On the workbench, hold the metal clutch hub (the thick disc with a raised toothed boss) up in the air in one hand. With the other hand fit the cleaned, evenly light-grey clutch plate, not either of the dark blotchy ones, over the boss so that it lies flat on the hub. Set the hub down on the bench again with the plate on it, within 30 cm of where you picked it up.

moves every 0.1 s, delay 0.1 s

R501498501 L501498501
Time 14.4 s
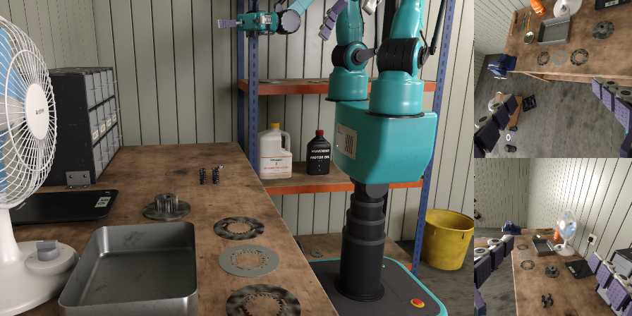C516 R503477539472507404404506529116e601415624 L556485452459573446454534582116e646423570

R501500501 L501500501
R501505501e499507500 L501505501e500506499
R501513501e499514500 L501513501e500514500
R501520501e499522500 L501520501e500521500
R501526501e496525499 L501526500e499524499
R501529501e495527498 L501529500e499525499
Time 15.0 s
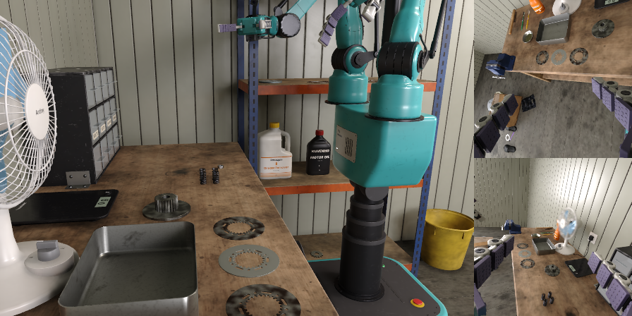C516 R503482539472507404404506529116e600421624 L555491452459573446454534582116e646429570

R501528500e496527499 L501528500e499526499
R501527500e497527499 L501527501e500526499
R501526501e498526499 L502525501e500526500
R501524501e500526500 L502524501e500526500
R501524501e499526500 L501524501e500526500
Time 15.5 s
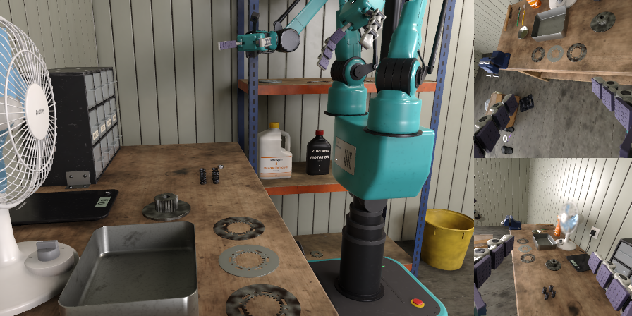C516 R503495539472507404404506529116e599432624 L556504452459573446454534582116e646440570

R501524501e500526500 L501524501e500526499
R501524501e500526500 L501524501e500526499
R501524501e500526500 L501524501e500526500
R501524501e500526500 L501524501e500526500
R501523500e500526500 L501523501e500526500
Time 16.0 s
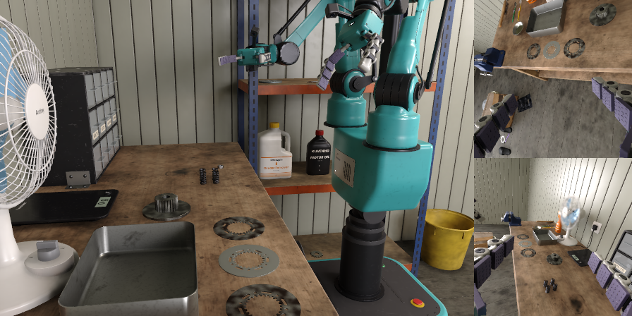C516 R503506539472507404404506529116e599443624 L556515452459573446454534582116e646452570

R501522500e502526501 L501521501e500526500
R501517500e505525502 L501517500e501526501
R502510501e505517501 L501511500e500518500
hold
L501500501
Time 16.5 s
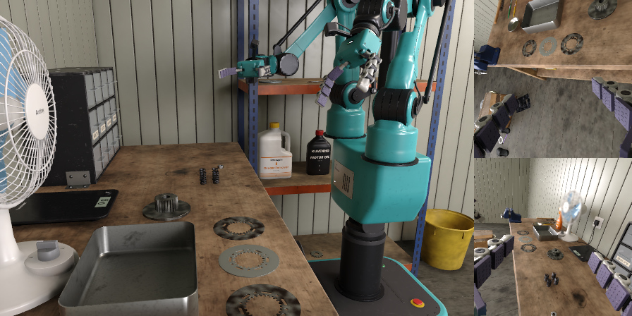C516 R503514539472507404404506529116e601452625 L556523452459573446454534582116e646461570

hold
R500500501
hold
hold
R498502494501500500500 L498501496500500500494
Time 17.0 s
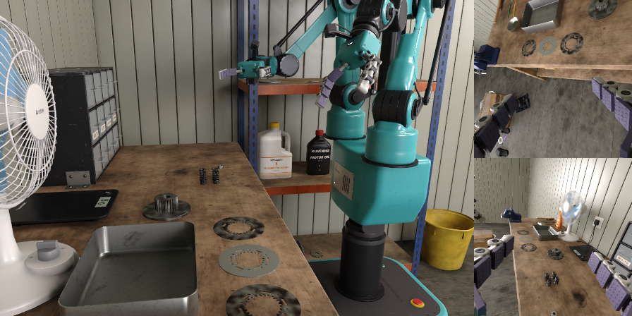C516 R503514539472507404404506529116e601452624 L555523452459573446454534582116e646461570

R494506485502500500500 L493505491
R488514471504499500500 L484512481
R482521459506498499500 L477518473
R478526450508498499500 L471522466501501500500
R477527446508498499500 L469524463502503499500
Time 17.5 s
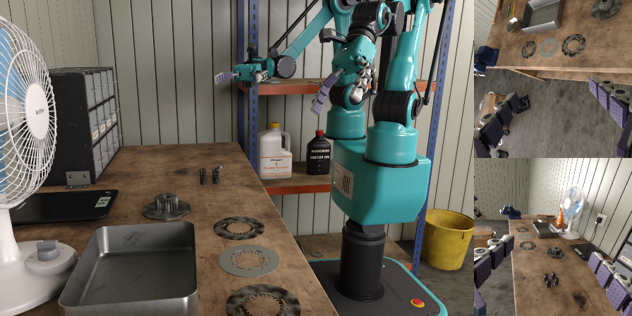C516 R498520528473512404404505528116e590454619 L550528445459573446454534582110e638455559

R477528445509499499500 L468524462503508499500
R476528444509499499500 L468524463505512498500
R476528444509499499500 L469524465507515497500
R475528444509498499500 L469524465508517496500
R475529444509498499500 L469523466508518496500
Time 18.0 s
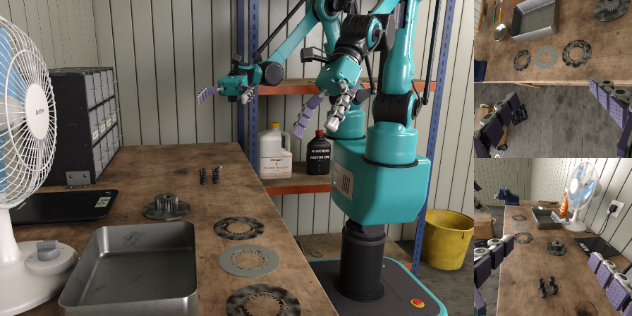C516 R487533504476525406403503526116e575462606 L535539429454578458468530590110e619452534

R475529445509498499500 L469523466508519496500
R476528445509499499500 L469523466509519496500
R475528445508499499500 L470523466509519496500
R476528444508499499500 L470523466509519497500
R475528445509498499500 L470523466508518497500
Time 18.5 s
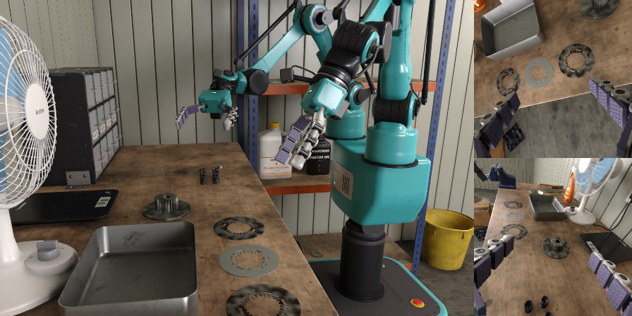C516 R476546479479537409403502524116e562476591 L521550413451585482496518598110e603460507

R475528445509498499500 L470524466508518497500
R476529446509499499500 L471525467508518496500
R477531449508499499500 L472525469508518496500
R479530453507499500500 L475523472507516497500
R483525464506499500500 L481518479506513498500
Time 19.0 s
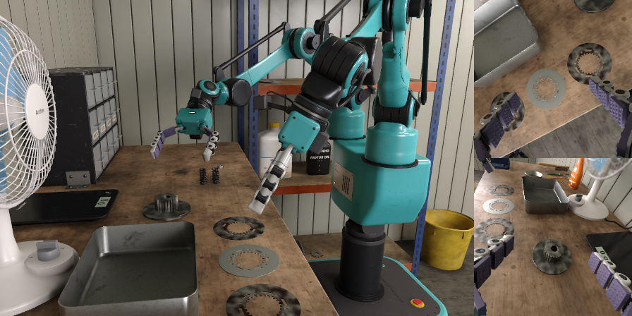C516 R465560455482549415402501521116e552499576 L508561399455589507524505597110e589482482

R489517475 L488512487504509499500
R495508488502500500500 L495506494
hold
hold
hold
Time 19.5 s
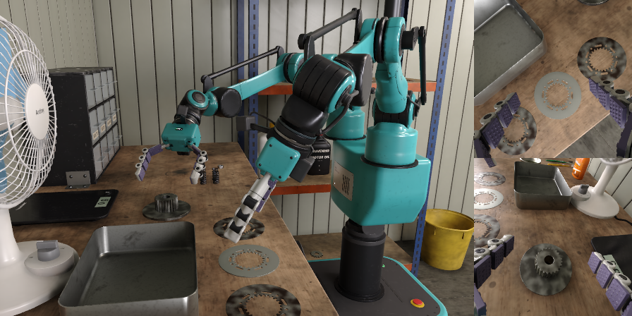C516 R461566447483553417402500520116e549511571 L504566394457589516534500594110e585492475

hold
hold
R501498501
R501497501 L501496502
R501496502 L501495502
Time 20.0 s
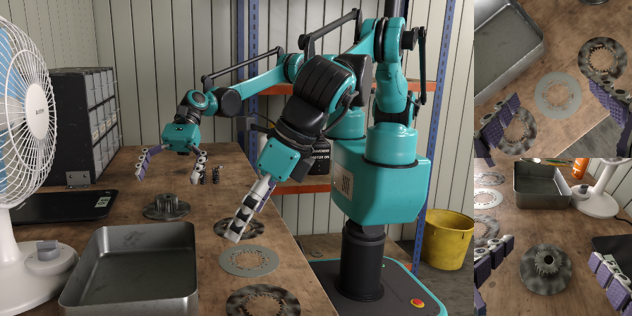C516 R461566447483553417402500520116e549511571 L504566394457589515534500594110e585492475

hold
hold
hold
R501502501 L501502501
R501508501 L501508501
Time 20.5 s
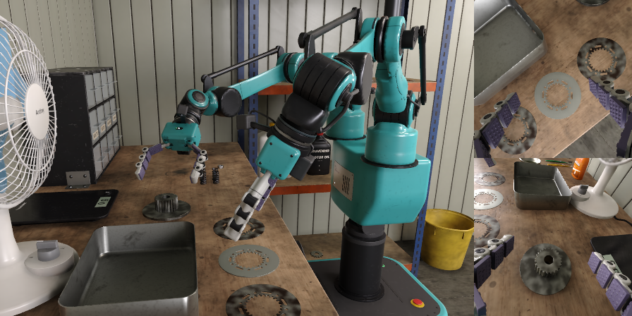C516 R461566447483553417402500520116e549511571 L504566394457589515534500594110e585491475

R501517500 L501519502500501500500
R501525500 L501527502
R501528500 L501531502500501499500
R501528501 L501530501
R501522501 L501524501
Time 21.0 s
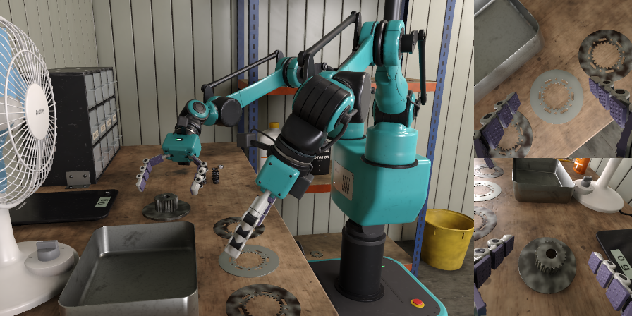C516 R461575446483553417402500520116e548516570 L504576394457589516535500594110e584495474

R501517501 L501518501
R501510501 L501511501
R501505502 L501506501
hold
R501500501
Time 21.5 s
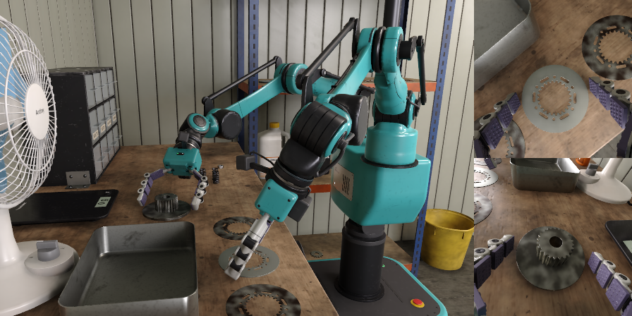C516 R461582447483553417402500520116e547519569 L504583394458589516535500594110e583497473

hold
hold
hold
R500498501500500500478 L501501500500500500490
L501501500500500500490
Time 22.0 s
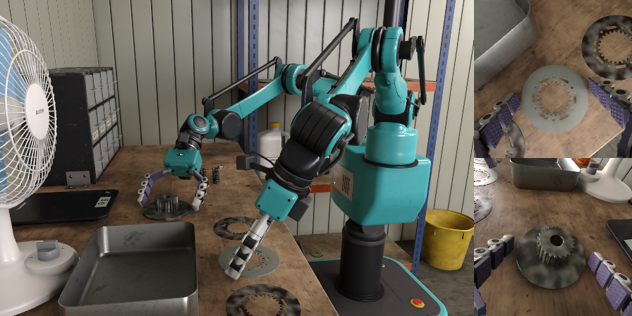C516 R461582447483553417402500520116e547520569 L504583394458589516535500594111e583497473

L501501500500500500490
L501502501500501500490
R500500499 L499504500500500500490
L499504500500500500490
L499503500500500500490
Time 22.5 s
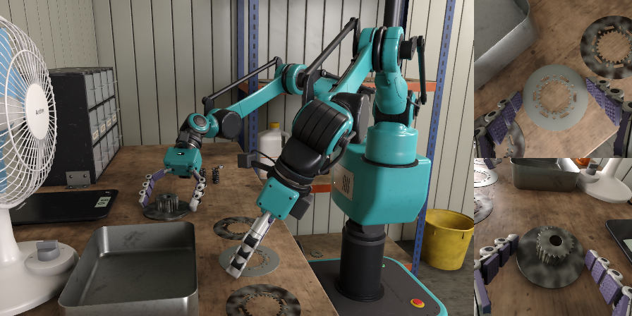C516 R461582447483553417402500520106e547520569 L504582394458589516535500594103e583497472

R500495499 L499498500
R501488500 L499490501
R502476500 L497478503
R505464502 L495464506
R511456504 L489454512
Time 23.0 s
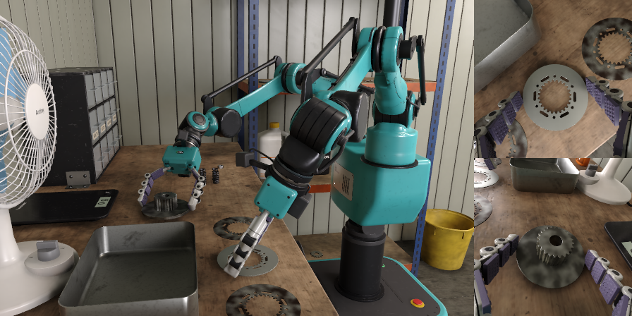C516 R461578446483553417402500520106e548515570 L503579394458589516535500594103e584495474

R517455505 L480451516
R525458505 L471453520
R529462504 L465455524500499500500
R526470504 L461460527
R520477503 L457464530
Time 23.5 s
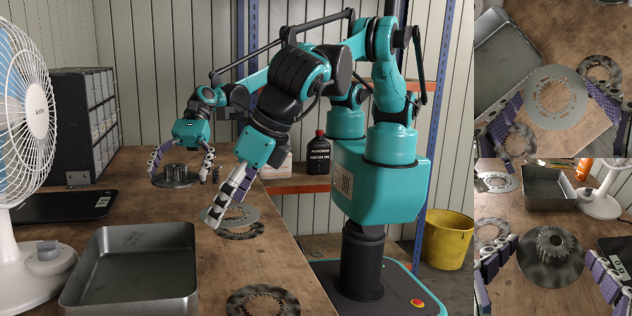C516 R471560448483553417402500520106e555498573 L491558403458590516534499594103e580490480

R511486503 L454468532
L453470532
L455472531
L459474529
L468479523
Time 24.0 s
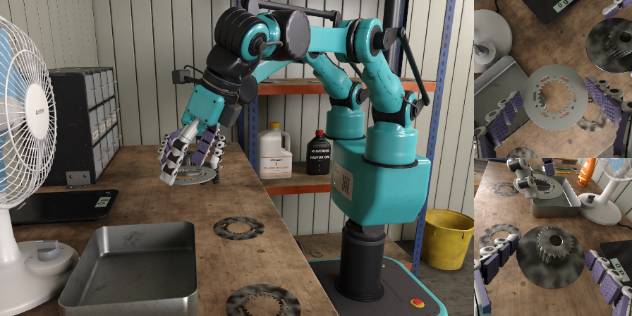C516 R473557448483553417402500520106e557494574 L473547414459590516534499594103e571494484

L478484517
L489490510
hold
L500497502
hold
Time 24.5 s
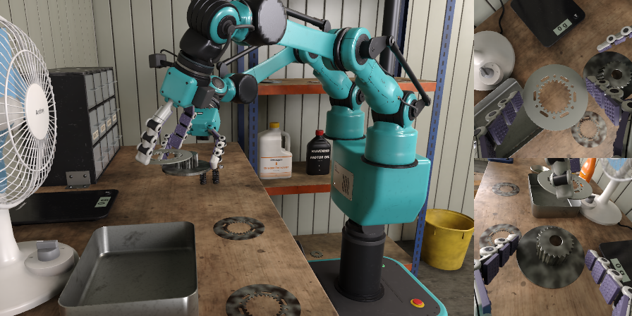C516 R473557448483553417402500520106e557494574 L465542420458589516534500594103e568496485

R501498501
hold
hold
hold
L502498502
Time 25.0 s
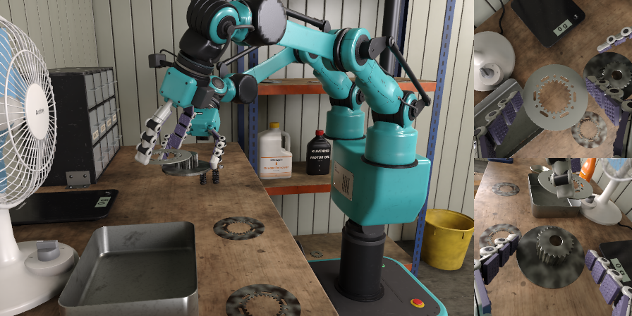C516 R473557448483553417402500520106e557494574 L465542419458589516534500594103e568497485

hold
hold
L502497501
hold
hold
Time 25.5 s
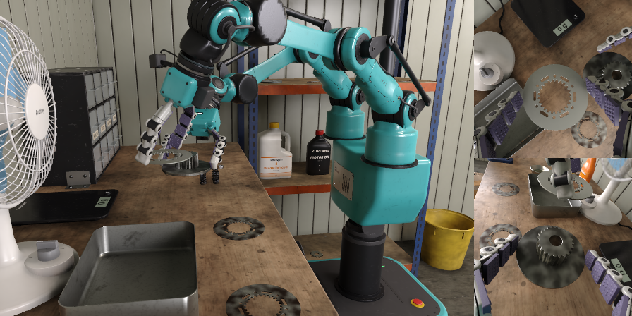C516 R473557448483553417402500520106e557494574 L465542420458589516534500594103e568496485

hold
L502498507
L504499515
L507500528500499500500
L509500539
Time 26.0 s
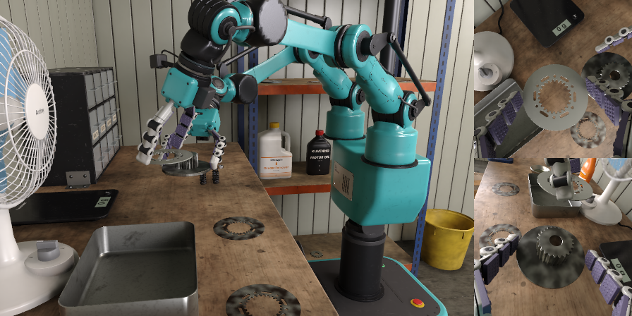C516 R473557448483553417402500520106e557494574 L466543422458589516534500594103e570489489

L511501547
L512502550
L512504547501500499500
L510504542
L507505531
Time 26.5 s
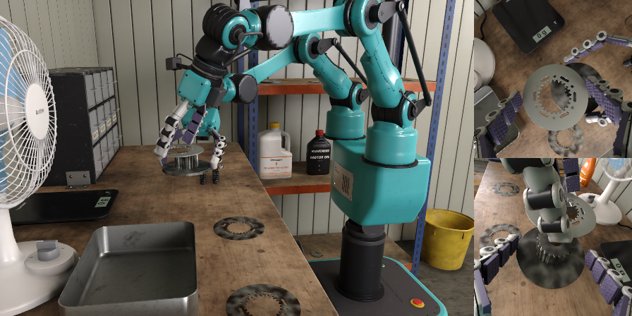C516 R473557448483553417402500520106e557495574 L470545441457589515533500594103e579473502

L505504521
L503503512
L502501506
hold
hold
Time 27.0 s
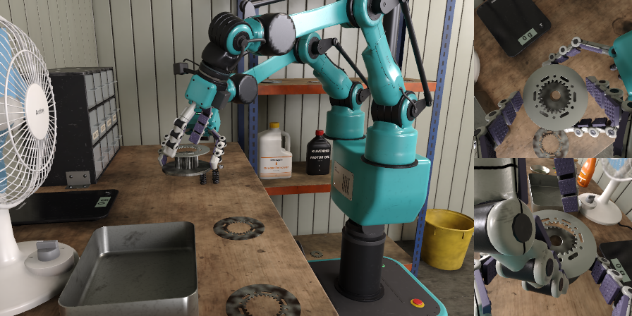C516 R473557448483553417402500520106e557495574 L471547448458589516533499594103e580470505

hold
hold
L501498501
L501499501
L502501501499500501500
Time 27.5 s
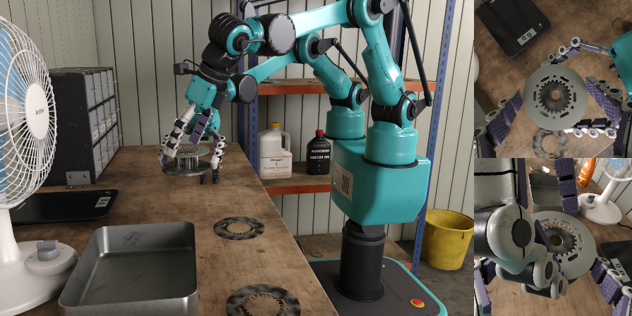C516 R473557448483553417402500520106e557495574 L471547448458589516533499594103e580470505

L502503501
L502504501
L501504501
L501504501
L501504501
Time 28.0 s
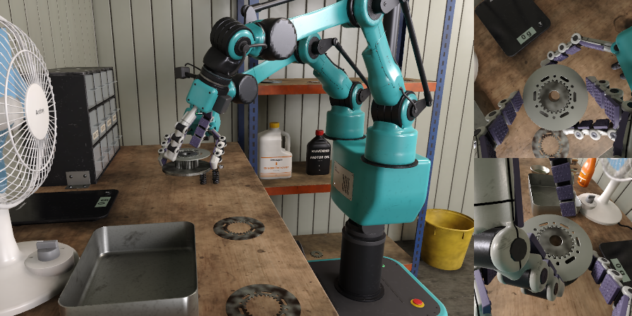C516 R473557448483553417402500520106e557495574 L472550448457589515533500594103e580470505

L501504501
L501504501
L501504501
L501504501
L501504501
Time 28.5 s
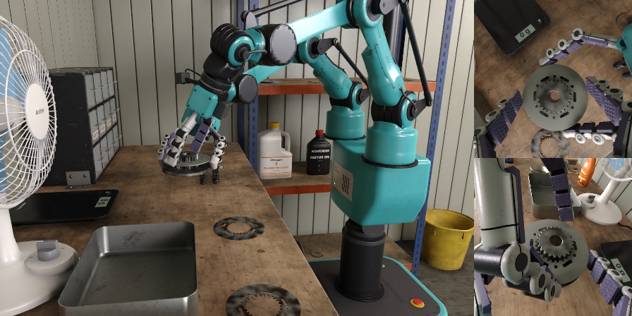C516 R473557448483553417402500520106e557495574 L472553448457589515533500594103e580471504

L501505501
L501505501
L501504501
L501502501
L501501501
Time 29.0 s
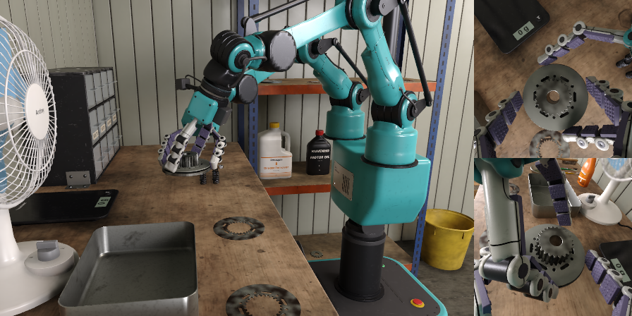C516 R473557448483553417402500520106e557495574 L472555448457589515533500594103e579472504

hold
hold
hold
L501498501500500500510
L501498501500500500507
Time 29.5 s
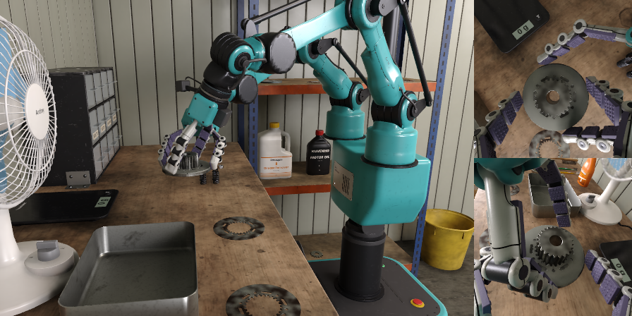C516 R473557448483553417402500520106e557495574 L472556448457589515533500594103e579472504

hold
hold
L501496502
L501493502
L500488500
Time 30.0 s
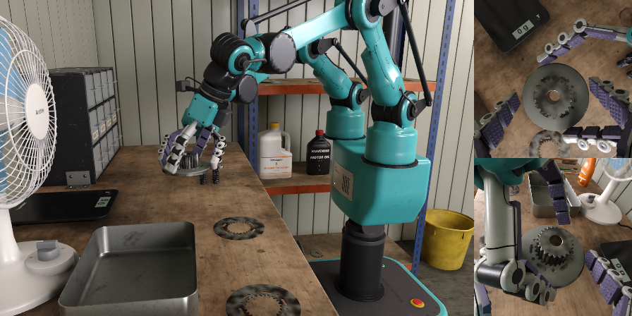C516 R473557448483553417402500520106e557495574 L472556448458589515533499594110e579472504

L500482497
R499499501 L499478491
R495503501 L497476483
R487510500 L495476474500500502500
R477519499 L493478466501500504500
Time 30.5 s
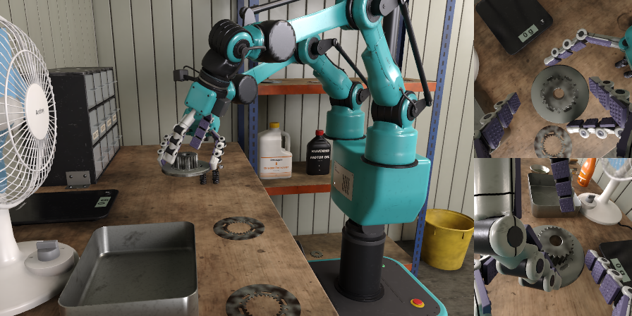C516 R472558448483553417402500520106e556497573 L471548444458589515533499594110e578473502

R472527498499500500500 L492480461502500507500
R473534498 L492481459503499510500
R480537499 L492481459503499513500
R489536500 L493480458504500514500
R496531502 L493480460504500515500
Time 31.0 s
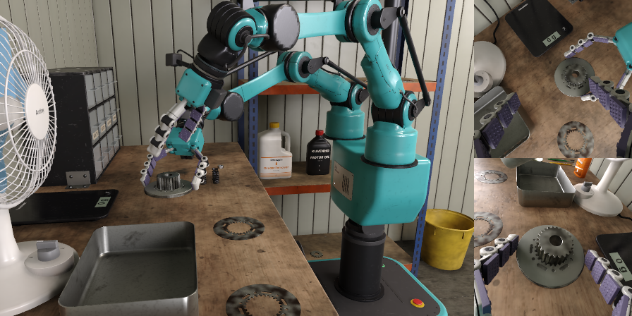C516 R462572447483553417402500520106e548514570 L467541427447583519533500594110e576483490

R499524502 L493482463504500514500
R500516502 L494485469503500512500
R501508502 L496488478502500509500
R501503501 L498492487
L500494495501499503500
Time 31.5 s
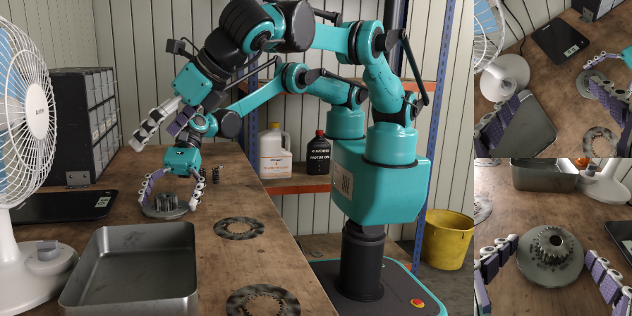C516 R461582447483553417402500520106e547519569 L464535412435572523534500594110e574495480

hold
hold
hold
hold
L500498501
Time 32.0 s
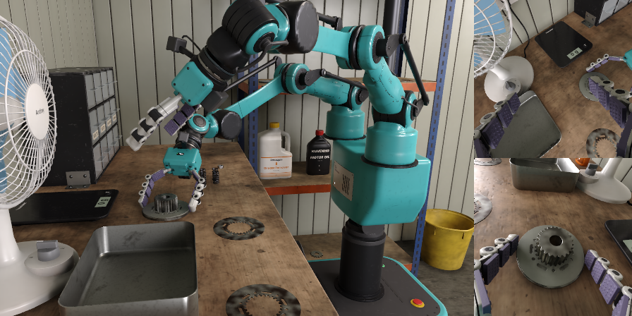C516 R461582447483553417402500520106e547519569 L464534411433571523533500594110e574495480

L499498501
hold
hold
hold
R501497501
